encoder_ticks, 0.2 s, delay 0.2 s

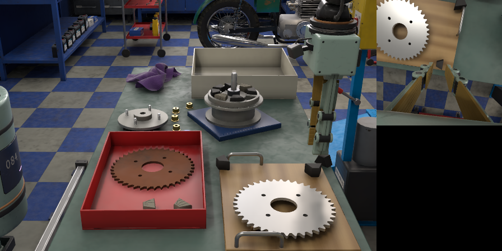R joints 7 46 89 0 45 -9, 880 -110 102, -1 0 -100, -3 100 0, 38. Torso joints 158. Camera 635 -1069 561, -4 91 -41, 100 4 -1
2131,2573,3063,2044,2565,1951,38,158

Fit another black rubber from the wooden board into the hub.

2132,2575,3073,2046,2544,1949,38,158
